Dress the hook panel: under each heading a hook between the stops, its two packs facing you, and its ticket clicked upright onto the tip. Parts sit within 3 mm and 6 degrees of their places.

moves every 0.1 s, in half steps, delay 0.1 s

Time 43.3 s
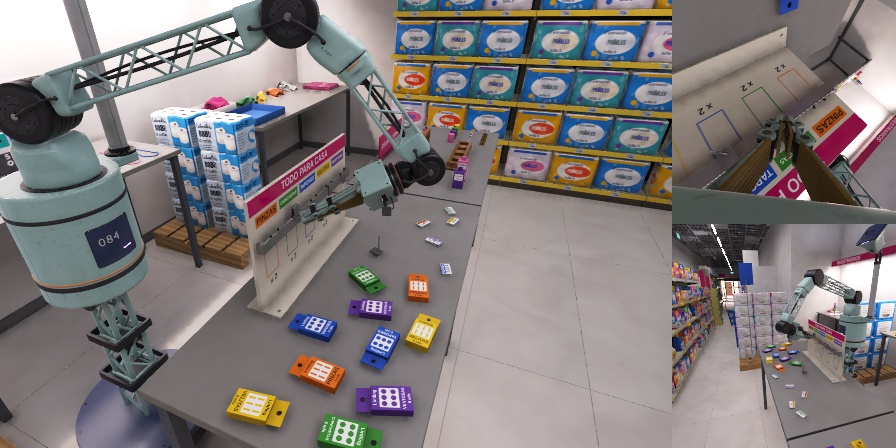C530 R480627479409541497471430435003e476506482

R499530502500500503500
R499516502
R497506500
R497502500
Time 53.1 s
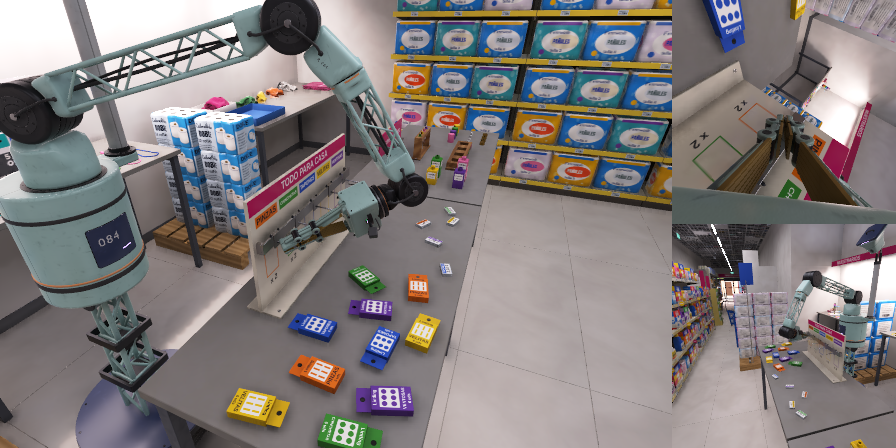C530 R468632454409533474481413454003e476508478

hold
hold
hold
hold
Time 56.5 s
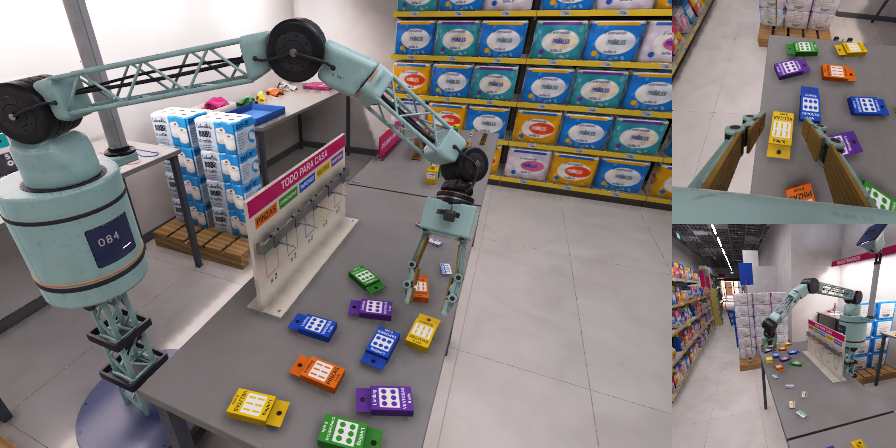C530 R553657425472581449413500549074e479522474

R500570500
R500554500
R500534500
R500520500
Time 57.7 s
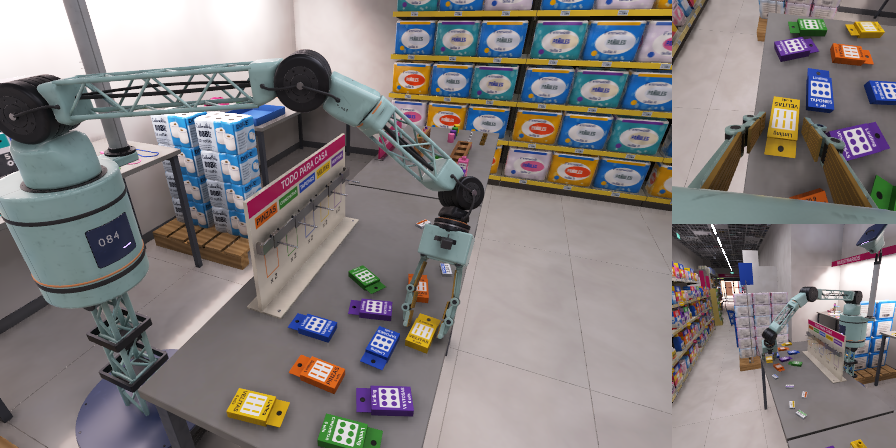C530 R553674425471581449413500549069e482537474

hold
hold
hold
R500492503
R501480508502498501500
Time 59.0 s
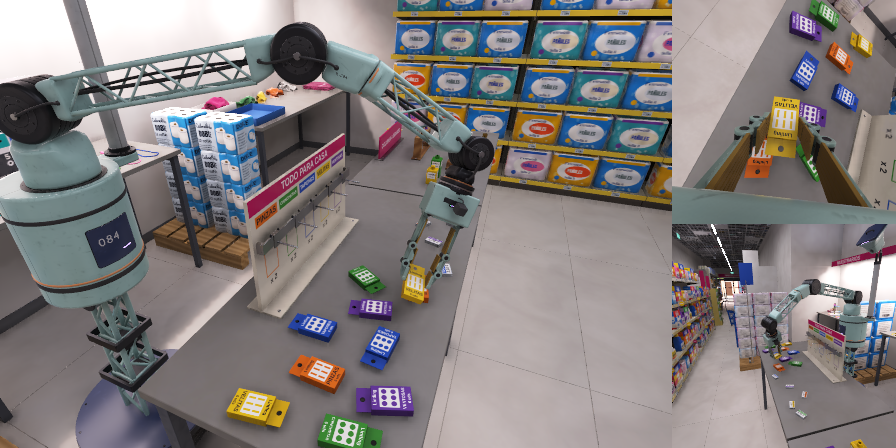C530 R551654456462589474408462505054e480522480

R469476604551466525500
R465476603551466525500
R463480602551466522500
R460482602552468520500
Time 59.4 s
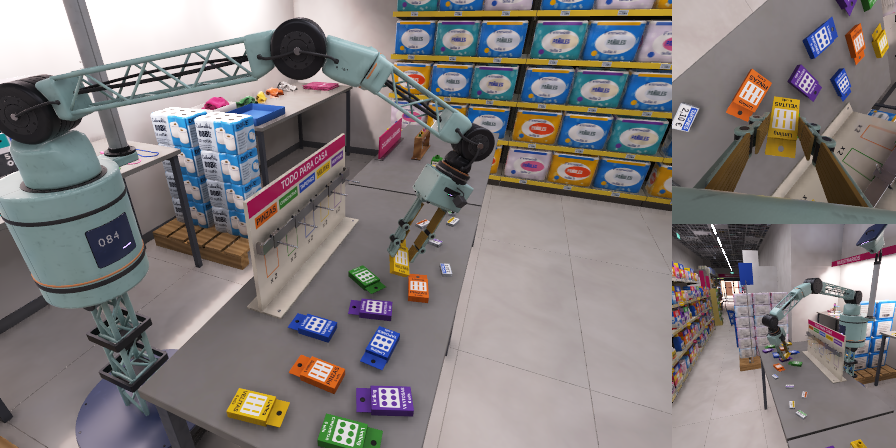C530 R545650475453588491417453471054e479521482

R454482600555468520500
R451484598556468518500
R450484597556470518500
R447484597557472517500
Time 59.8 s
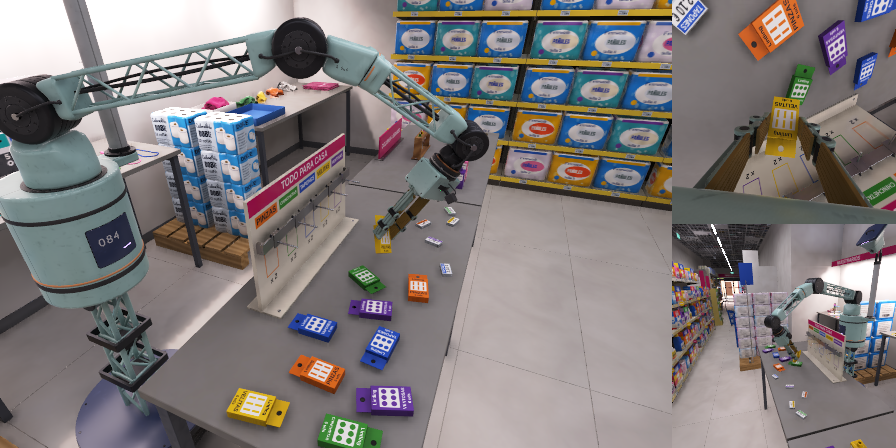C530 R535646496443582509434461435054e479521486

R442486594559472518500
R438486589558474515500
R442490577554480514500
R448492558547484514500
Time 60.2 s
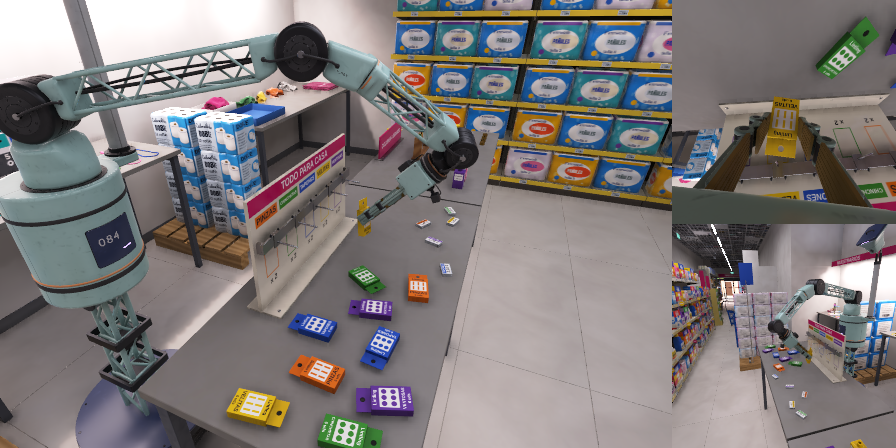C530 R522643517431567527455489411054e480524490

R461496536532490511500
R476498520517496507500
hold
hold
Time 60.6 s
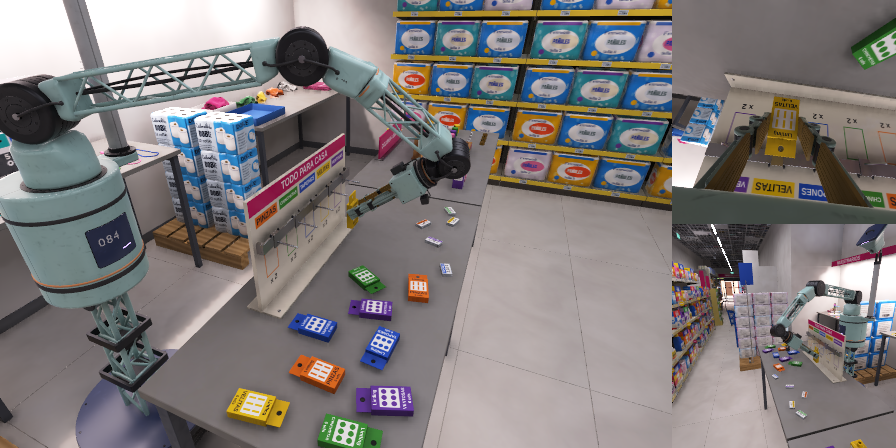C530 R516642522427560532460500408054e480526490

hold
hold
R494498505502502504500
R486494509
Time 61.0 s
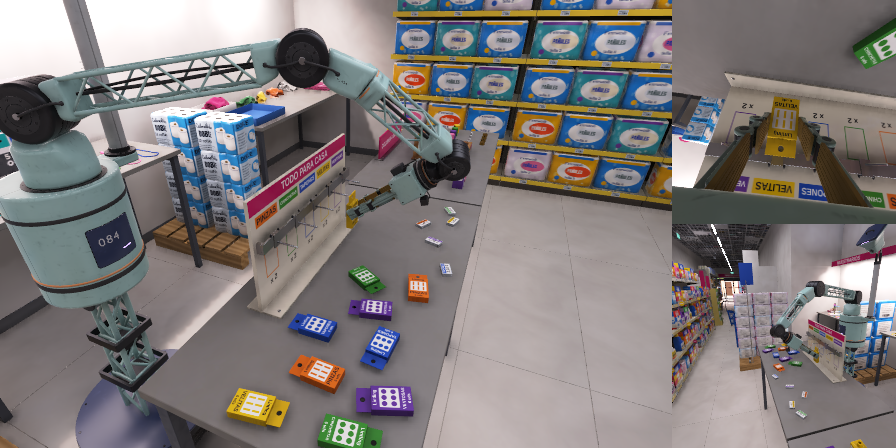C530 R516642522426559533459500409054e480527490

R479496512
R473496513
R465498514
R461498516
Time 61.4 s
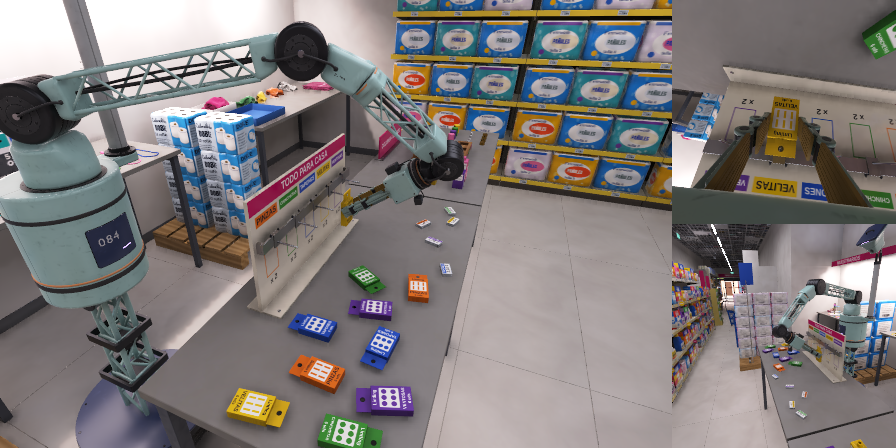C530 R510642525426557534459500409054e479521491

R460496518
R465500517
R477500511
R489502505
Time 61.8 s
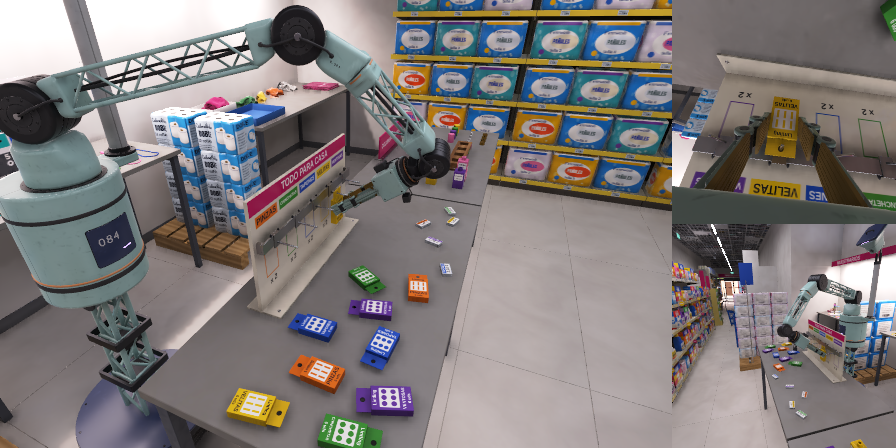C530 R503642528426558534459500409054e478515493

R497502500
hold
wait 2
R500500500500500500520
hold
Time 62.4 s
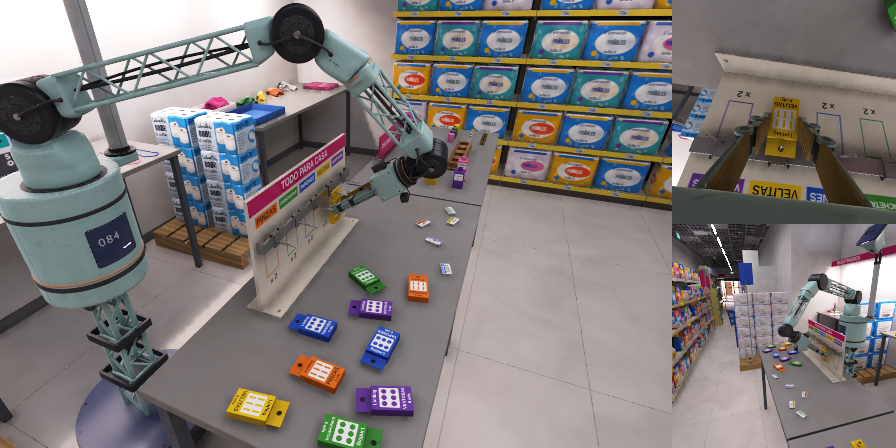C530 R502642528426558534459500409054e478514494

hold
hold
hold
hold
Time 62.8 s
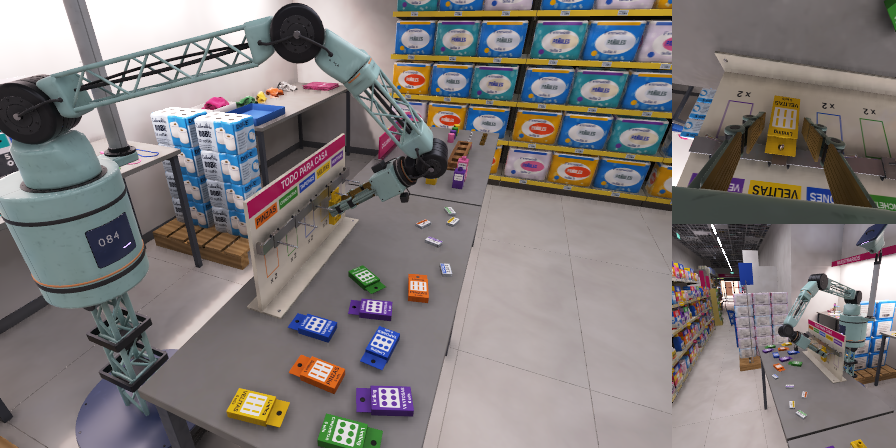C530 R502642528426558534459500409074e478514494

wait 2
R507496497
R517492490497502498500
R536488471479508492500
R554488453459514485500
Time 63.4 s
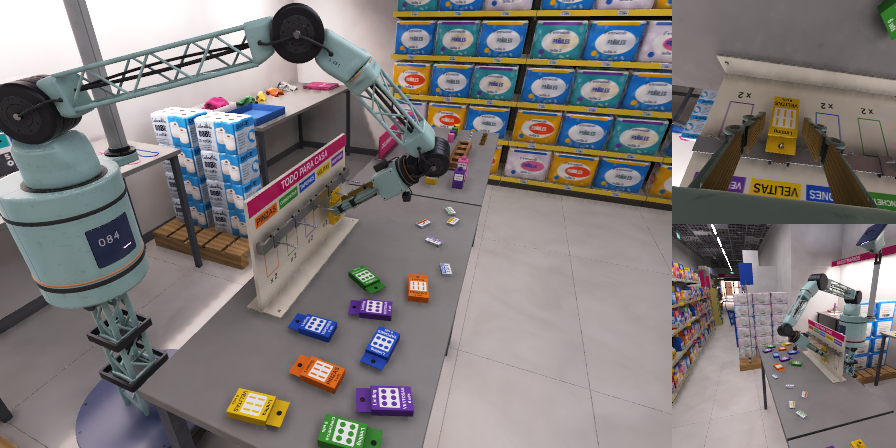C530 R505641527427559533458498409074e478514493

R565490441444518482500
R568500433438522480500
R568506430436524479500
R567508428439526475500
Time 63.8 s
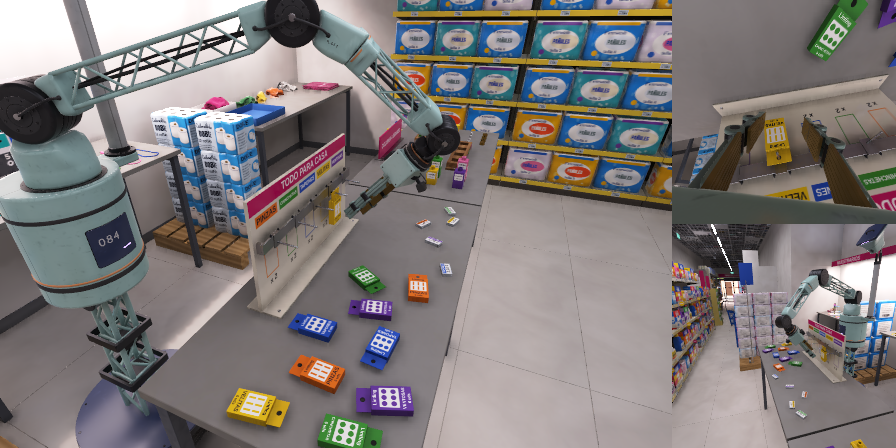C530 R518640514438577516443471423074e475506493

R567510428440528474500
R568512426442530471500
R568514426443532466500
R568516426446532466500
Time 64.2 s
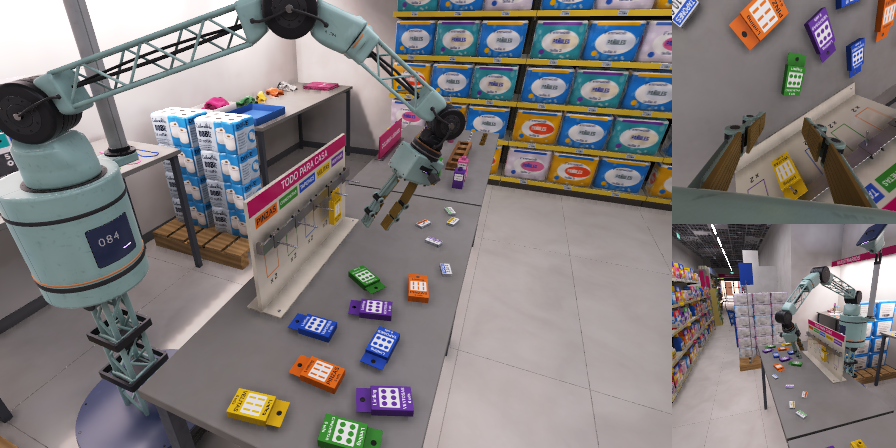C530 R534643496456589492420456458074e474501495

R567518425448532462500
R567522425452532460500
R564524425454532457500
R564526428458532455500
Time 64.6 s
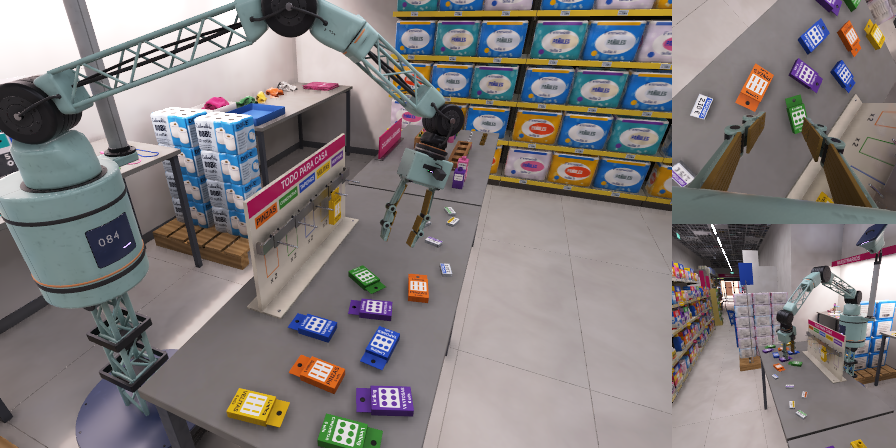C530 R546646483471592473406467490074e474501497

R556530439464528457500
R545530451472524460500
R530524470480514470500
R513516485489506482500
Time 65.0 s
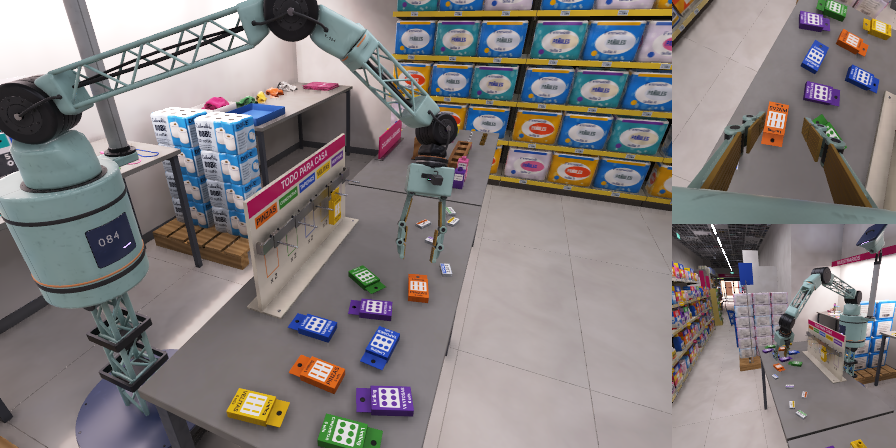C530 R556652470488590457401494515074e474503497

R504510495494502491500
hold
hold
hold
